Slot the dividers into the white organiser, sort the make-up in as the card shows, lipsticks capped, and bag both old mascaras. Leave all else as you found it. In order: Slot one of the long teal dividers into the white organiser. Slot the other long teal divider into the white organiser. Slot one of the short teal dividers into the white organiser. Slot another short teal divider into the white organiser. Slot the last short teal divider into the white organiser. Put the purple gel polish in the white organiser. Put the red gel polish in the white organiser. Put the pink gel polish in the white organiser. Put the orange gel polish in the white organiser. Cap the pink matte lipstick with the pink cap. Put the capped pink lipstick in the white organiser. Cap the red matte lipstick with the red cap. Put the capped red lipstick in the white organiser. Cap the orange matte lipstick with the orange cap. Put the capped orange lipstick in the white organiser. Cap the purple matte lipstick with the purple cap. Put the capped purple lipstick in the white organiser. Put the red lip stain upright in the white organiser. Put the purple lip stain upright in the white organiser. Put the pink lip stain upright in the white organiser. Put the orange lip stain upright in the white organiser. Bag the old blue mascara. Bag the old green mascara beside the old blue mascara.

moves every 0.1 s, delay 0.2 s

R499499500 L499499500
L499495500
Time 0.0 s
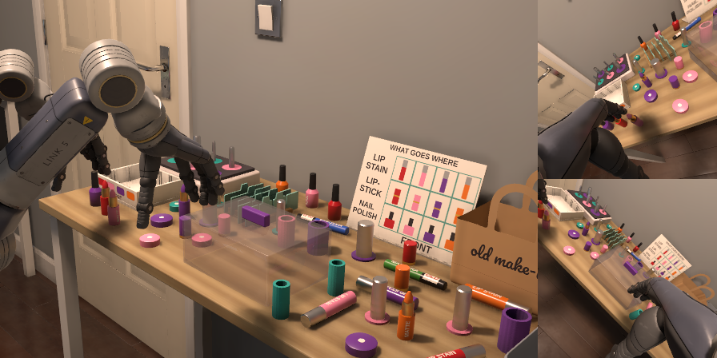C519 R465583467499600500555500584096t515488623i521606624m504606625r487607622l472604602e403588439 L411598541500600500446500416096t515512623i521394624m504394625r487393622l472396602e328585518

L499490499
L498486499
L498485500
L499489500
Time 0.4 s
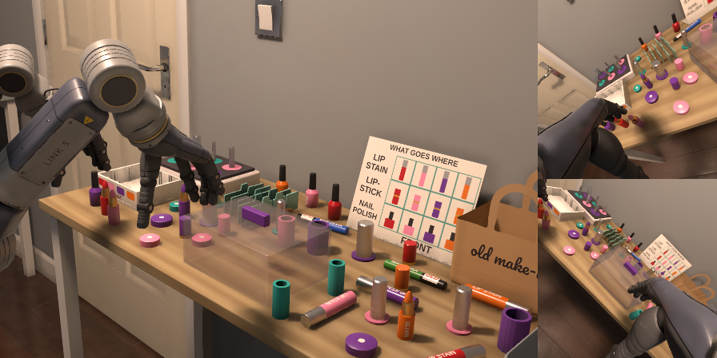C519 R465583467499600500555500584096t515488623i521606624m504606625r487607622l472604602e403588439 L411595541500600500446500416096t515512623i521394624m504394625r487393622l472396602e329585519

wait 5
L498499500
hold
hold
hold
L498499499 B504499498
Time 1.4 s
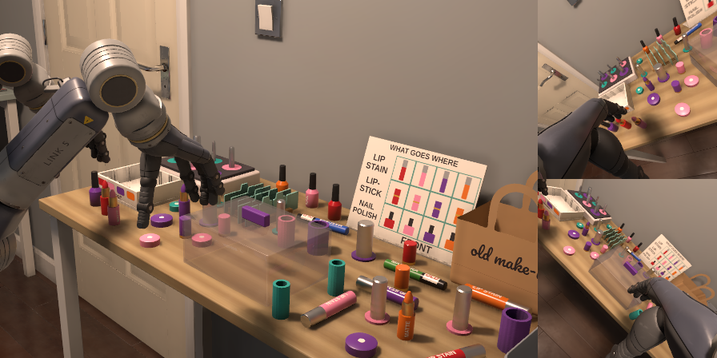C519 R465583467499600500555500584096t515488623i521606624m504606625r487607622l472604602e403588439 L411592541500600500446500416096t515512623i521394624m504394625r487393622l472396602e331584519

B513498492
B526495484
R501501502 B537492477
B546490472
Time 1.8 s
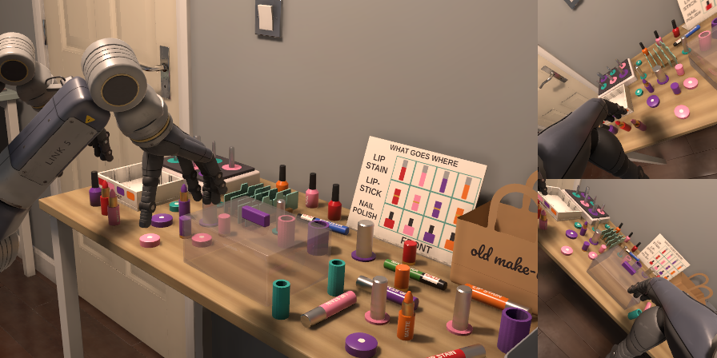C519 R468583467500600501557500582096t515488623i521606624m504606625r487607622l472604602e407588442 L415591543500600500444500417096t515512623i521394624m504394625r487393622l472396602e336584524

B551489468
B552489467
B549489469
B544491472
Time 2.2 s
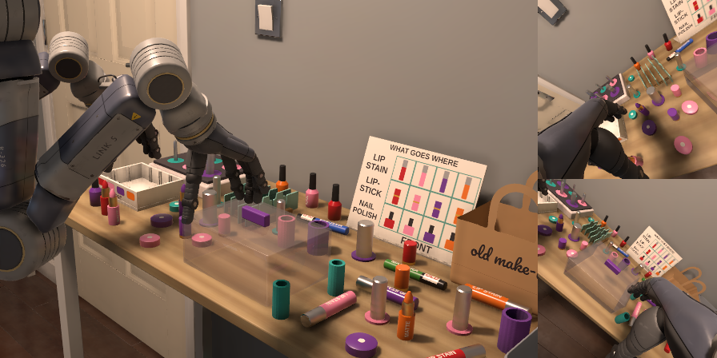C519 R485584472499600500564500577096t515488623i521606624m504606625r487607622l472604602e420588451 L440592552500600500436500423096t515512623i521394624m504394625r487393622l472396602e358584539

B536493477
L497499499 B525495484
B513497492
hold
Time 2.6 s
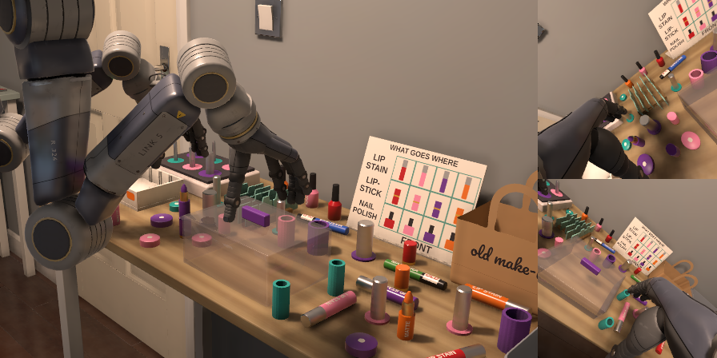C519 R498584473499600500570501572096t515488623i521606624m504606625r487607622l472604602e431588457 L459592556499600500431499428096t515512623i521394624m504394625r487393622l472396602e375584550

hold
hold
hold
hold
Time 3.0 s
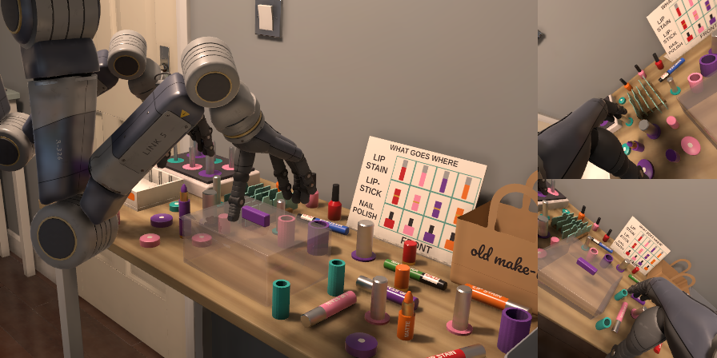C519 R497583472499600501570500571096t515488623i521606624m504606625r487607622l472604602e432588458 L458592556500600500430500428096t515512623i521394624m504394625r487393622l472396602e376584550

hold
hold
hold
hold
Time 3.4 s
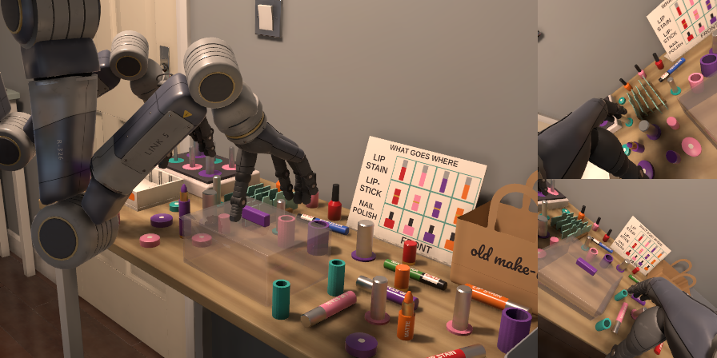C519 R498583473499600500570500572096t515488623i521606624m504606625r487607622l472604602e432588457 L459592556500600500431500428096t515512623i521394624m504394625r487393622l472396602e377584550

hold
hold
Ri501500500r500489501l500498501
Ri502500500m501500500r500458494l502476507
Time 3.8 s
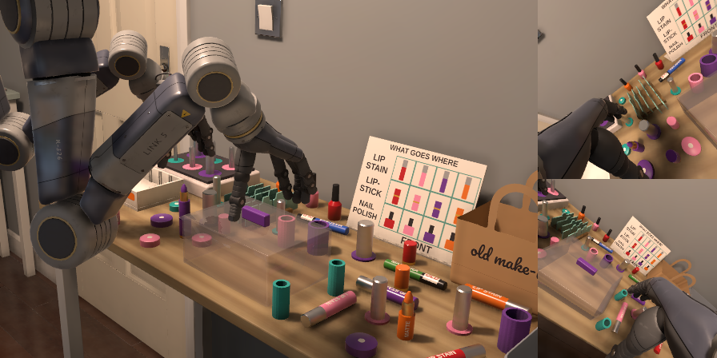C519 R498583473499600500570500571096t515488623i521606624m504606625r487607622l472604602e432588458 L459592556500600500431500428096t515512623i521394624m504394625r487393622l472396602e377584550

Rm502500500r502436467l506446496
Ri502500500m502500500r503448447l507438468
Rr502476454l504461454
Rr501496475l502487462
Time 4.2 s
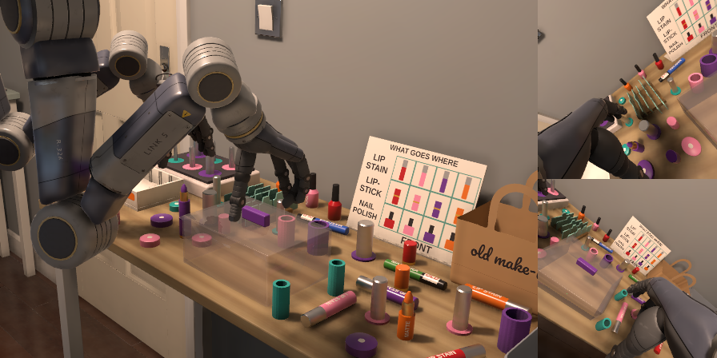C519 R498583473499600500570500571096t515488623i523605624m506606625r490540581l478542588e432588458 L459592556500600500431500428096t515512623i521394624m504394625r487393622l472396602e377584550

Rr500500493l500501484
Rt500501500i500499500m500499500r500500496l501500495
R499500505500502500500t500509501i500488501m500491500l501500497 L493499505
R499501513500506500500t500511501i500485501m500488500r500500499 L485498511
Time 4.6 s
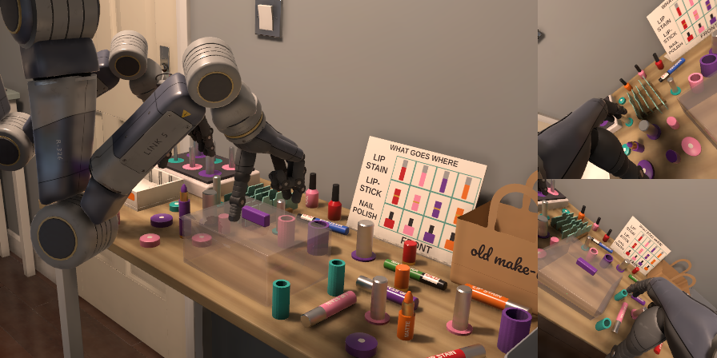C519 R498583473499600500570500571096t515488623i524605624m506606625r490540567l478539562e432588458 L459592556500600500431500428096t515512623i521394624m504394625r487393622l472396602e377584550

R498503523500511500500t500515501i500487500m500488500l500500499 L473497520
R499504532500516500500t500513500i500489500m500488500 L463495529
R499504538500518499500t500513500i500488500m500488500 L457495534
R499504539500519499500t500514500i500487500m500488500 L456495535
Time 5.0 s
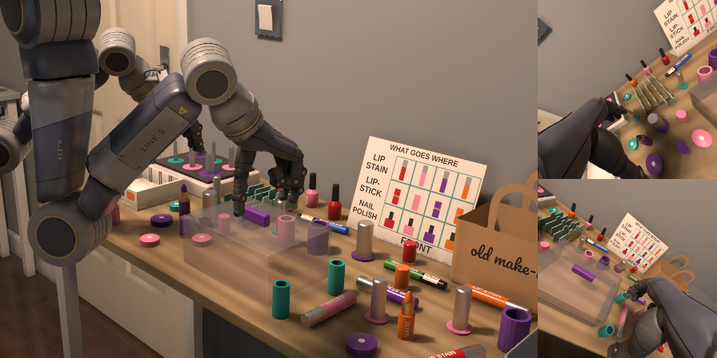C519 R498585484499600500583501556068t515505624i524587625m506590625r490540566l479539560e428589463 L446591566500600500430500428096t515512623i521394624m504394625r487393622l472396602e368587549

R499505538500519500500t500513500i500488500m500488500 L456495535
R500505538500519500500t500511500i500488500m500488500 L456495535
R500505539500520499500t500509500i500488500m500488500 L456495534
R500505539500520499500t500509500i500488500m500488500 L456495534
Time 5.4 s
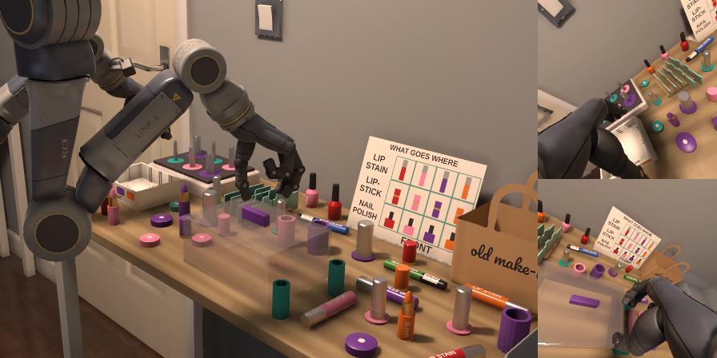C519 R498587500499600500594501534041t515519624i524573625m506577625r490540566l479539560e425589464 L429589580500600500430500428096t515512623i521394624m504394625r487393622l472396602e355589544

R500505539500519500500t500509500i500495500m500488500 L456495535
R501506538501520500500t500510500i500495500m500495500 L456495535
R501505538501520500500t500504500m500495500 L457495534
R500505539501520500500t500504500 L457495534
